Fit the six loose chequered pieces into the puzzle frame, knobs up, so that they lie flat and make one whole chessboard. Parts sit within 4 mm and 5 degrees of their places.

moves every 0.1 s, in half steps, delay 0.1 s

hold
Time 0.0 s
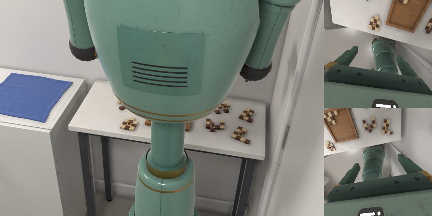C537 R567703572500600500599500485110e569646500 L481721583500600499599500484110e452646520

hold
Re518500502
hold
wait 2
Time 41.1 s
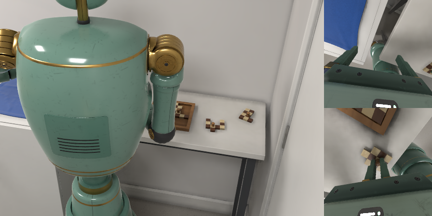C537 R473779599500600500550500413013e509737537 L405768613500600499600500499110e344708574

R500494500
R500488500
R500476500e490500499
R500462500e478500497
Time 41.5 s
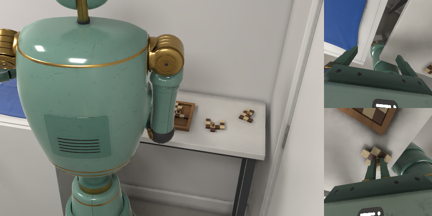C537 R473778599500600500550500413013e508737537 L405768613500600499600500499110e344708574

R498458500e470498497
R498462500e472498499
R500474500e484498500
Re492500501
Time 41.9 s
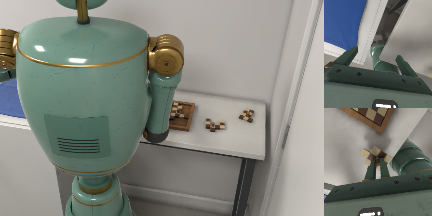C537 R473770599500600500549500413013e503736537 L405768613500600499600500499110e344708574

hold
hold
hold
R508498499500494500500
R518498500500484500500
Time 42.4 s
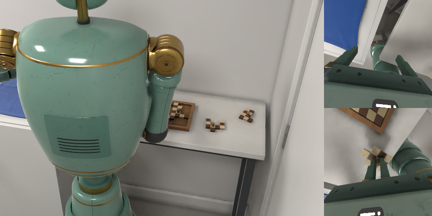C537 R473769600500600500549500413013e502736537 L405768613500600499600500499110e344708574

R538500502500468500500
R556500506500452500500e567500512
R574500509500436502500e593496517
R586500508500426502500e607490516
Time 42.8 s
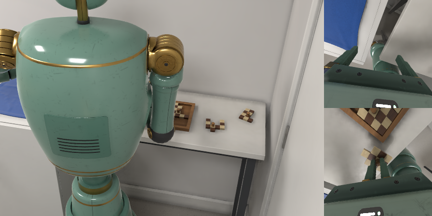C537 R479769600500600500563500423013e510736538 L405768613500600499600500499110e344708574

R592498509500422500500
R592498509500422500500
R592498509500420500500
R592498509500420500500
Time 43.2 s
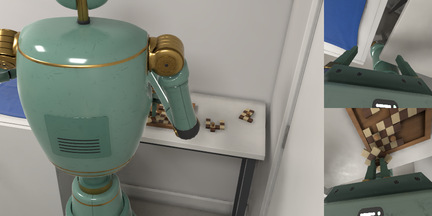C537 R499769602500600501596501473013e532733540 L405768613500600499600500499110e344708574

R591498511500422500500e573468494
R587500510500424500500e559470491
R574504507500434500500e545474491
R560510505500448500500e533480490
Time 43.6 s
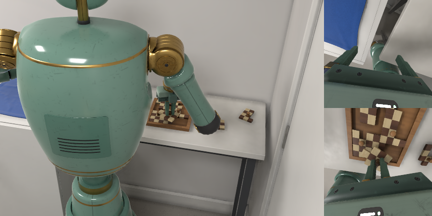C537 R518769604499600500595501530013e548726540 L405768613500600499600500499110e344708574

R540520503500466500500
R522526503500480500500
R510522501
R502514500
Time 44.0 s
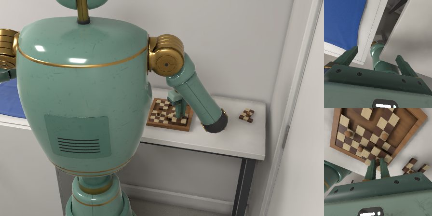C537 R527773605499600499583501555013e553724538 L405768613500600499600500499110e344708574

R498506500502498500500
hold
R500500498
hold
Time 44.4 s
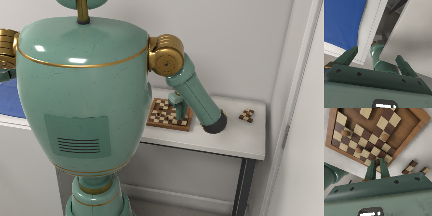C537 R527775605499600500582501557013e552724537 L405768613500600499600500499110e344708574

hold
R500502500498500498500
R500504500
R500506500
R500506500
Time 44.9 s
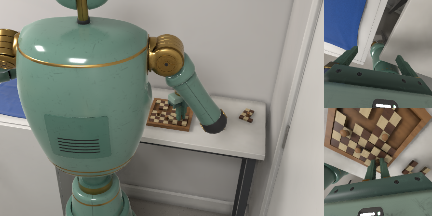C537 R528776605500600499582500557013e552724538 L405768613500600499600500499110e344708574

R500506500
R500506500
R500506498
R500506498
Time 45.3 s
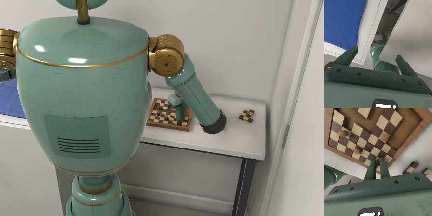C537 R528777605500600499582500557013e552725538 L405768613500600499600500499110e344708574

R500506500
R500504500
hold
hold
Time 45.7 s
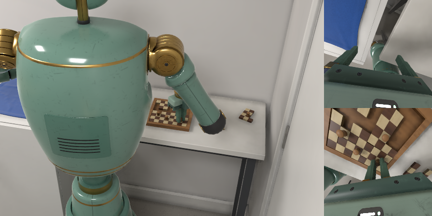C537 R528779605500600499582500557013e551725537 L405768613500600499600500499110e344708574

R500500500500500500514
R500500500500500500509
hold
hold
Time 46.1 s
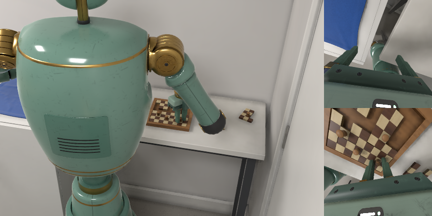C537 R528779605500600499582500557022e551725537 L405768613500600499600500499110e344708574

R500496498
R500488498
R506476501500502500500
R512462503500508500500
R528460505500522500500e514490504
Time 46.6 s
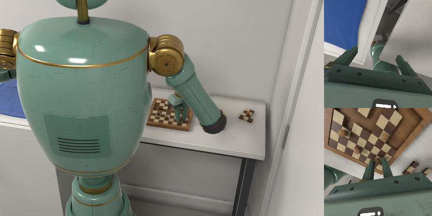C537 R528776605500600499582500557022e552724538 L405768613500600499600500499110e344708574

R549470510500538500500e514490500
R569484514500554500518e516490500
R588494518500570500500e518488502
R600498520500578500500e515488506
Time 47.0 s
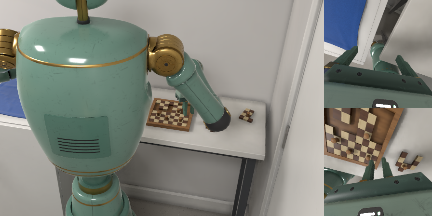C537 R538770607500600500594500533030e556722538 L405768613500600499600500499110e344708574

R604498522500580498500e513488510
R604498522500582498500e512488516
R604498520500582498500e512488521
R604498520500582498500e511486527
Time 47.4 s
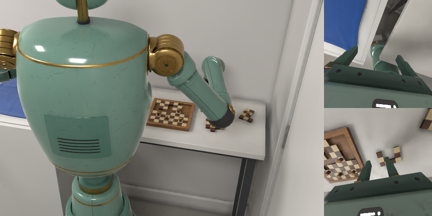C537 R559770612500600499597500476040e559719540 L405768613500600499600500499110e344708574

R606498520500582498500e510484533
R606498522502582498500e509482541
R604498522502580498500
R596498519500574498500
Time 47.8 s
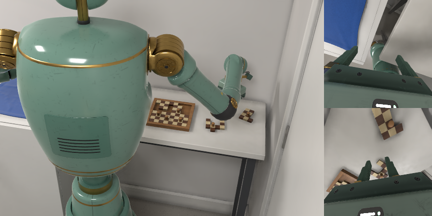C537 R581770616499600499566500425040e561716548 L405768613500600499600500499110e344708574

R585498516500566498500
R565498512500550498500
R543498507502532496500
R524498505502518496500
